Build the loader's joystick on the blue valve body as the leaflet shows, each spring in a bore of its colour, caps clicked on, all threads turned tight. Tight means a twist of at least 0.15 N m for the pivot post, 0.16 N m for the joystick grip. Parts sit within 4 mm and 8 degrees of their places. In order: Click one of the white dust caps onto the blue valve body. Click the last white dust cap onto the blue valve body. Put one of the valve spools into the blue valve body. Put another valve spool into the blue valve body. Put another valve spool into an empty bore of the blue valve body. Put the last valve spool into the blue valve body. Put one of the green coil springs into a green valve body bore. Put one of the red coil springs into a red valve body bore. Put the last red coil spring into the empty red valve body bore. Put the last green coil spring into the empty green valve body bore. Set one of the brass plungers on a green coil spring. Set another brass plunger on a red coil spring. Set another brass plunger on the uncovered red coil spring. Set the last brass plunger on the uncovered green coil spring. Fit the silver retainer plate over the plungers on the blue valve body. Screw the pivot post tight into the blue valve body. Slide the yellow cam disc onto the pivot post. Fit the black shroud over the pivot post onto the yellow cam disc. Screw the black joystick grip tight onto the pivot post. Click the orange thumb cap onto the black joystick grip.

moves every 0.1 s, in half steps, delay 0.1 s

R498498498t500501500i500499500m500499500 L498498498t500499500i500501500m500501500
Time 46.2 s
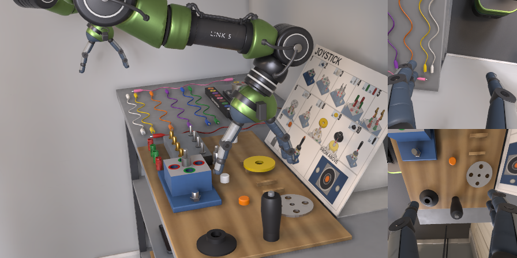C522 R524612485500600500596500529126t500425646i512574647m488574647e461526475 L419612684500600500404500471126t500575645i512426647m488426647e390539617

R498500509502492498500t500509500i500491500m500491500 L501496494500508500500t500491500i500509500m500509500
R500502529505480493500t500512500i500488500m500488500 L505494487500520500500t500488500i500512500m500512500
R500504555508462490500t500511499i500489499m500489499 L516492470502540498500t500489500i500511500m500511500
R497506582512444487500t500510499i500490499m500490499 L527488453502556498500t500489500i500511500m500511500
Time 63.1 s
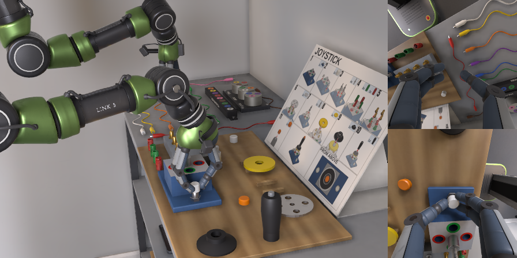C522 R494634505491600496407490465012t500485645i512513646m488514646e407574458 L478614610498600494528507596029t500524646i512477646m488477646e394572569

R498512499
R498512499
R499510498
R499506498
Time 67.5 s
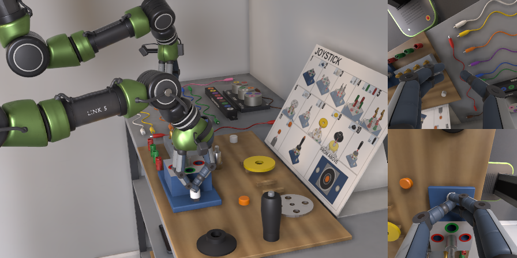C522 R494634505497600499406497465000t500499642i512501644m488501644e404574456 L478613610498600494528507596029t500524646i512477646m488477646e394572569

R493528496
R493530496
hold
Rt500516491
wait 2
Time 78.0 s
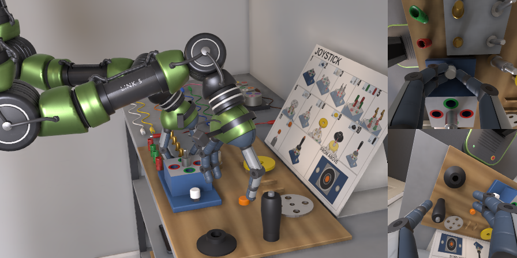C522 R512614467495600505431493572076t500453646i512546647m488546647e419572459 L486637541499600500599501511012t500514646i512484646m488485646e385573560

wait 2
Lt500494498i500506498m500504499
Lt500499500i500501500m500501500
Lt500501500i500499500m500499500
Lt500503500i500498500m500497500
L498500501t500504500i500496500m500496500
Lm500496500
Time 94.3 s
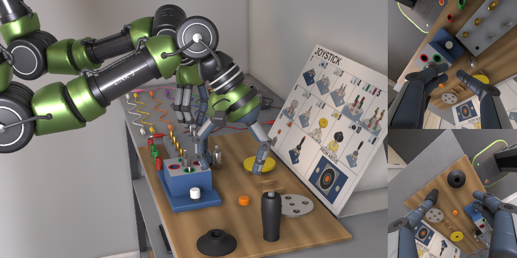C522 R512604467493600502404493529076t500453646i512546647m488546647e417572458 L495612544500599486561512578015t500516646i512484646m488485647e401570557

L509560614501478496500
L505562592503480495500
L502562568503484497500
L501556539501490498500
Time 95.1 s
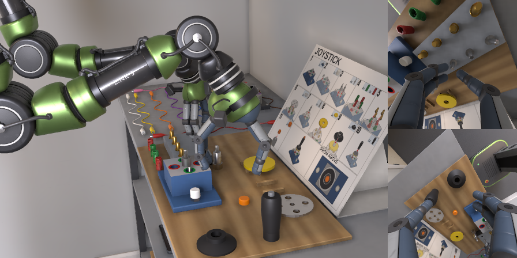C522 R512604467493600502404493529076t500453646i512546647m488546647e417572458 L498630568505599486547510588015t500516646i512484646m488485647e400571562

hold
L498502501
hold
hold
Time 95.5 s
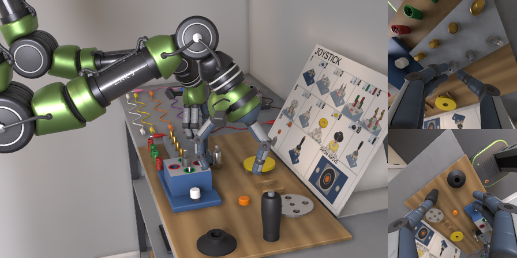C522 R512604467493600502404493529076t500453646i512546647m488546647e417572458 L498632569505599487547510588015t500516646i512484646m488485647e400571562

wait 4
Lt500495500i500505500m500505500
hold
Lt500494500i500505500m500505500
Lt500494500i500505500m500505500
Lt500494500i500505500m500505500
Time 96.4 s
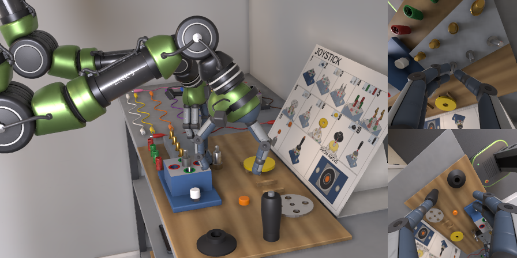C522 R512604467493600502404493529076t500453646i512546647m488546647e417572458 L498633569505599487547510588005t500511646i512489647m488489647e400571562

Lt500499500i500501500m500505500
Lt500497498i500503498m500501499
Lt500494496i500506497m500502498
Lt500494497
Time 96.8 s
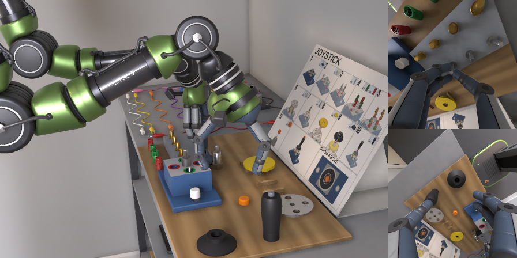C522 R512604467493600502404493529076t500453646i512546647m488546647e417572458 L498632569505599487547510588000t500509646i512490647m488494647e400571562

Lm500502499
Li500506498
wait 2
L498488501
L498478501
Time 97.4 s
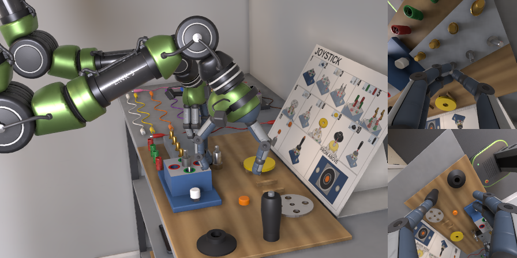C522 R512604467493600502404493529076t500453646i512546647m488546647e417572458 L498632569505599487547510588000t500507645i512490647m488496645e400571562

L498462499
L499452496500498500500
L498444478500488500500
L498442457501478502500
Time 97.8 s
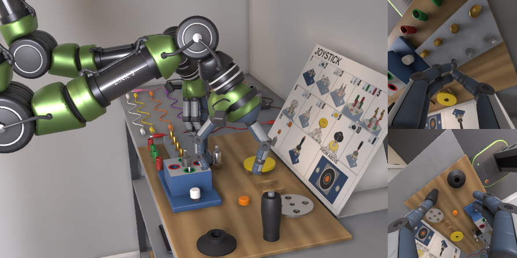C522 R512604467493600502404493529076t500453646i512546647m488546647e417572458 L498627568505599487547510588000t500507645i512490647m488496645e400571562

L498444426499466502500
L499450401499460502500
L499458384499456502500
L499466376497456503500
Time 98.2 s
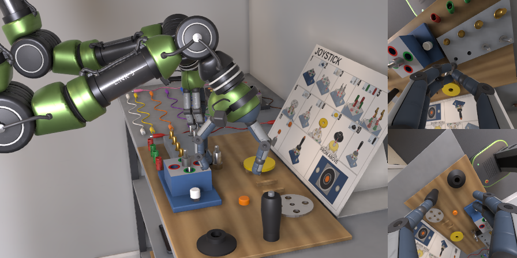C522 R512604467493600502404493529076t500453646i512546647m488546647e417572458 L498618556507599487529510595000t500507645i512490647m488496645e403570559

L497476376497456503500
L498484380497456503500t500496499i500507497
L496494395497460503500
L497502416497466503500
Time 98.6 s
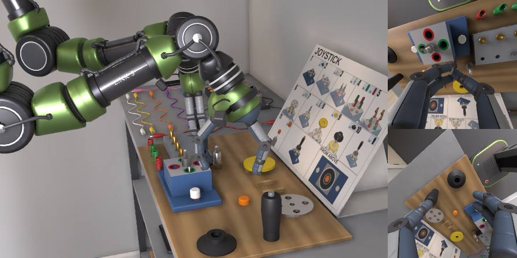C522 R512604467493600502404493529076t500453646i512546647m488546647e417572458 L498614535508599488504512599000t500507645i512490647m488496645e409567552

L497510443497474503500
L497512468499482502500
L498510486
L498506494
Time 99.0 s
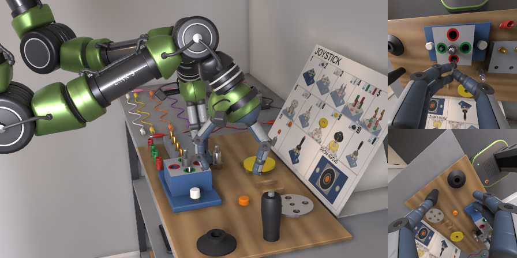C522 R512604467493600502404493529076t500453646i512546647m488546647e417572458 L498616526509599488489513599000t500507645i512490647m488496645e414564547

L498502499498498501500
hold
hold
hold
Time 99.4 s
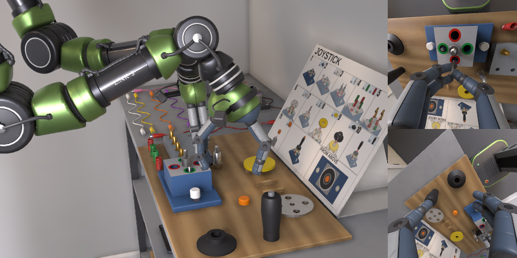C522 R512604467493600502404493529076t500453646i512546647m488546647e417572458 L498616525509599488488513598000t500507645i512490647m488496645e415564547

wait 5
L498502501
L496506501498500499500
L496510501
L497512503
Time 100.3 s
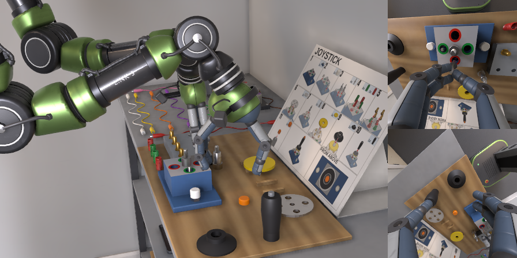C522 R512604467493600502404493529076t500453646i512546647m488546647e417572458 L498617525509599487488514598000t500507645i512490647m488496645e415564547

L499512502
L499512502
L498512501
L496512501
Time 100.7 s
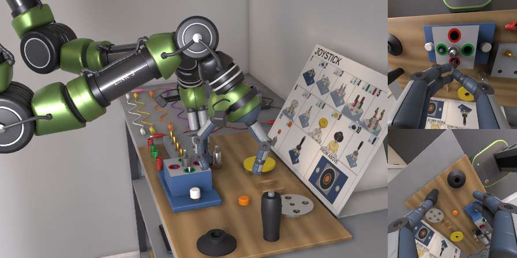C522 R512604467493600502404493529076t500453646i512546647m488546647e417572458 L498619525509599487488514598000t500507645i512490647m488496645e414564547

L496512501
L496512501
L498512501
L498514501498500501500
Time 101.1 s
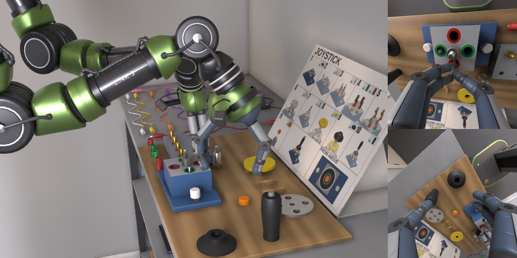C522 R512604467493600502404493529076t500453646i512546647m488546647e417572458 L498622525509599487488514598000t500507645i512490647m488496645e414564547

L498512501
L499512502
L499512502
L498512501
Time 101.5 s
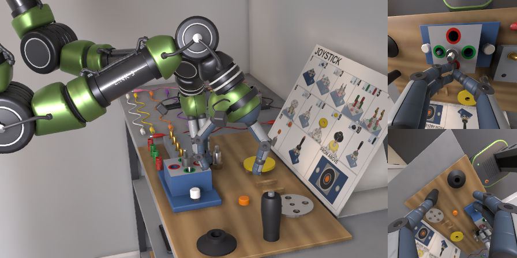C522 R512604467493600502404493529076t500453646i512546647m488546647e417572458 L498624525509599486488515598000t500507645i512490647m488496645e414564547

L498512501
L496510501
hold
hold
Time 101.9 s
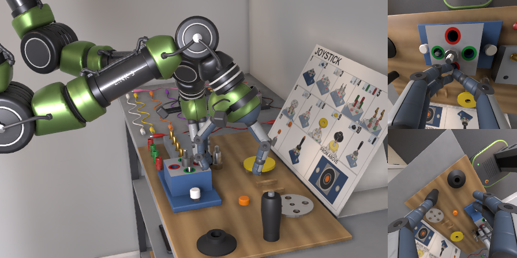C522 R512604467493600502404493529076t500453646i512546647m488546647e417572458 L498626525509599486488515598000t500507645i512490647m488496645e414564547

L498500501
hold
hold
Lt500497499i500506498
Lt500499500i500502499
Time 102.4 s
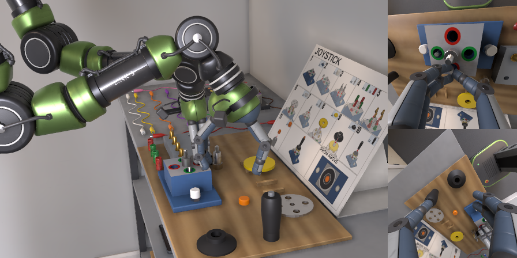C522 R512604467493600502404493529076t500453646i512546647m488546647e417572458 L498626525509599486488515598000t500507645i512490647m488496645e414564547

Lt500501500i500499500m500499500
Lt500502500i500498500m500497500
Lt500504500i500497500m500496500
Lt500505500i500496500m500495501
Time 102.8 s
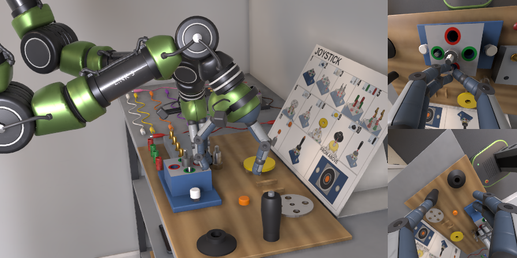C522 R512604467493600502404493529076t500453646i512546647m488546647e417572458 L498626525509599486488515598000t500509645i512488647m488494645e414564547

L497496503t500509500i500495500m500493501
L497492503t500509500i500498500m500493501
L497486503t500507500
L497478503t500501500
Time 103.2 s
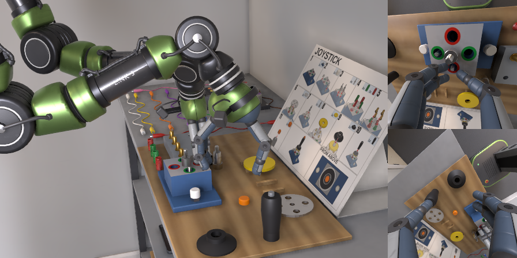C522 R512604467493600502404493529076t500453646i512546647m488546647e417572458 L498626525509599486488515598015t500518645i512484647m488487646e414564548

L497472518505510496500
L494468539509520495500t500498500m500499500
L491470571512532492500
L488476599514538492500
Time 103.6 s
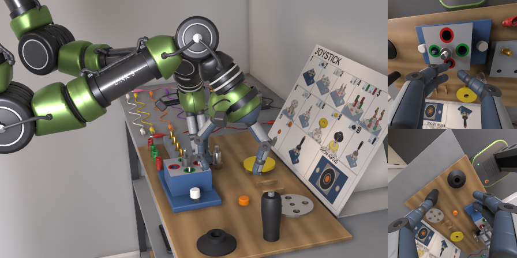C522 R512604467493600502404493529076t500453646i512546647m488546647e417572458 L497621529509599488494512599016t500517645i512484647m488485646e413565548

L484486621516542489500
L484494635517546487500
L481502642517548485500
L481508642517548485500
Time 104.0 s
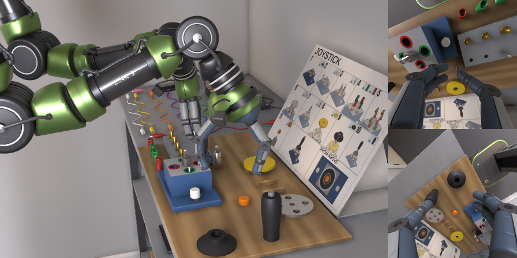C522 R512604467493600502404493529076t500453646i512546647m488546647e417572458 L495619549513599494519504598015t500517645i512484647m488485646e403570555

L480516638516546483500
L482522630516546481500
L485530610514542482500
L488536582510536485500
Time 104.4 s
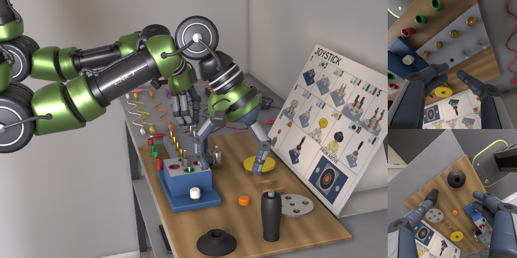C522 R512604467493600502404493529076t500453646i512546647m488546647e417572458 L493622572521598497545493589015t500517645i512485647m488485646e389573562

L493540550506524490500
L496540524
L498536507
L498530501
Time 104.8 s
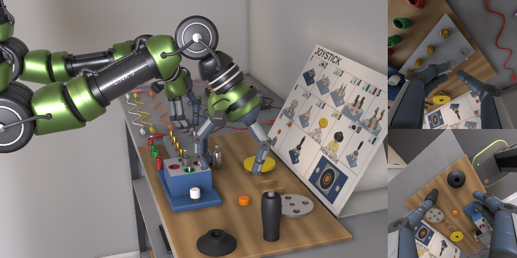C522 R512604467493600502404493529076t500453646i512546647m488546647e417572458 L492629580526597497556487582015t500517645i512485647m488485646e382574563

L498522499
L498514499
hold
L500502500
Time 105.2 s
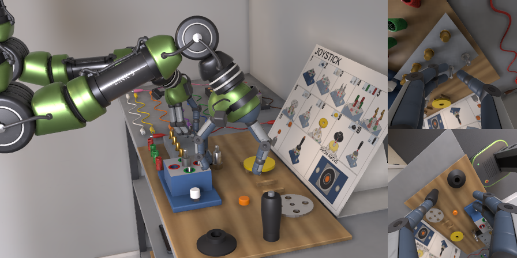C522 R512604467493600502404493529076t500453646i512546647m488546647e417572458 L492633580526597497556487582015t500517645i512485647m488485646e381574563

L500500500
hold
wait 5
Lt500496500i500506499m500504500
hold
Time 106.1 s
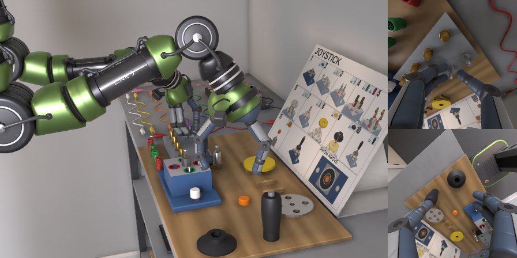C522 R512604467493600502404493529076t500453646i512546647m488546647e417572458 L492633580526597497556487582015t500517645i512485647m488485646e382574563

Lt500496500i500505500m500504500
Lt500496500i500504500m500504500
Lt500496500i500504500m500504500
Lt500495500i500505500m500504500
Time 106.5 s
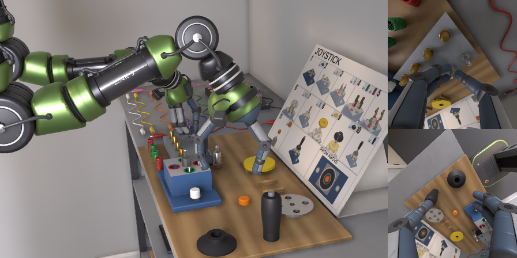C522 R512604467493600502404493529076t500453646i512546647m488546647e417572458 L492633580526597497556487582005t500512645i512491646m488489646e382574563

Lt500495500i500504500m500502500
Lt500499499i500500499m500502499
Lt500497498i500502499m500505498
Lt500496497i500502498
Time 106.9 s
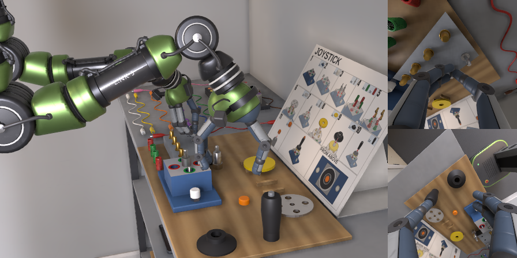C522 R512604467493600502404493529076t500453646i512546647m488546647e417572458 L492633580526597497556487582000t500509646i512495646m488490647e382574563

Lt500495498i500503499m500506498
hold
hold
hold
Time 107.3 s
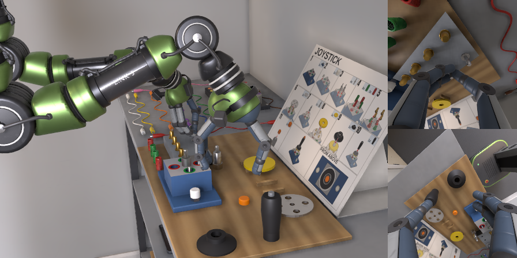C522 R512604467493600502404493529076t500453646i512546647m488546647e417572458 L492633580526597497556487582000t500508645i512497645m488491647e382574563

L498490501
L498478501
L498462501
L493452498
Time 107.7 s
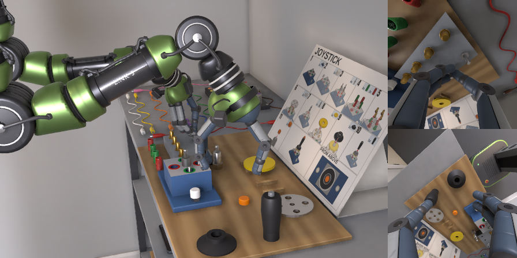C522 R512604467493600502404493529076t500453646i512546647m488546647e417572458 L492631580526597497556487582000t500508645i512497645m488491647e382574563

L472444489500498500500
L451442474500496500500
L438446442498494501500
L441452408498494499500
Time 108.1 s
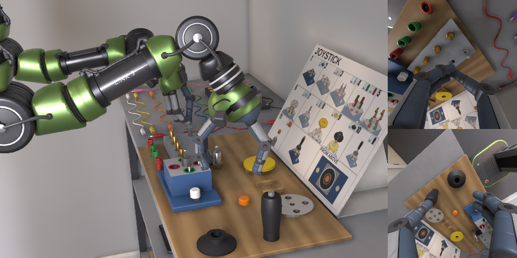C522 R512604467493600502404493529076t500453646i512546647m488546647e417572458 L488622578526597498555487583000t500508645i512497645m488491647e378574563

L454462380498494499500t500497499m500507497
L468470364496492501500
L481480356496492501500
L490486353496492501500
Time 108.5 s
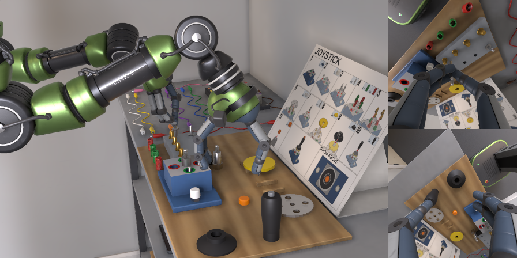C522 R512604467493600502404493529076t500453646i512546647m488546647e417572458 L480616558526596498551488585000t500508645i512497645m488491647e372574563

L497494355496494501500
L499498361496494499500
L501502377496494499500
L501506398496494501500
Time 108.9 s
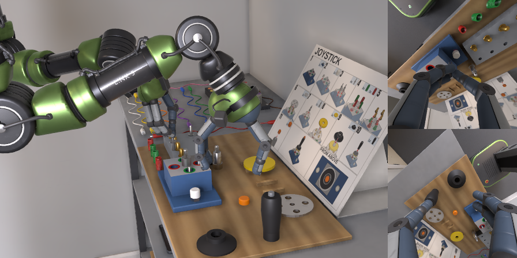C522 R512604467493600502404493529076t500453646i512546647m488546647e417572458 L480615535527596497548489587000t500508645i512497645m488491647e379574561

L501508429
L500510456498496501500
L500506477
hold
